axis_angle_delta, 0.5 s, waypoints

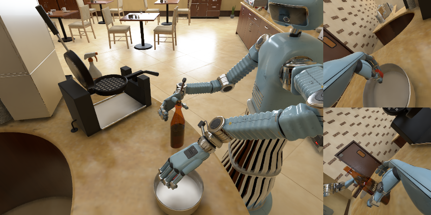R 493 95 135, -63 78 0, 78 63 0, 102, tips 16 29 126, 25 148 127, 6 148 127, -11 149 122, -26 146 111. L 464 442 101, 0 0 -100, -84 -54 0, 22, tips 17 -74 127, 25 -112 127, 7 -113 127, -11 -107 122, -27 -110 106. Camera 438 828 704, 14 -79 -60, -99 -15 -3

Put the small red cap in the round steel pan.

right position: 0.0 0.0 0.1; gripper: 10.3; thumb: 0.0 -0.1 0.0; index: 0.0 0.1 0.0; middle: 0.0 0.1 0.0; ring: 0.0 0.0 0.0; little: -0.1 0.6 -0.5
left position: 0.0 0.0 -5.9; gripper: 0.8; thumb: 0.2 -1.7 -0.5; index: -0.2 1.4 -0.3; middle: 0.0 0.9 -0.2; ring: 0.0 -0.1 0.0; little: 0.0 0.0 0.0
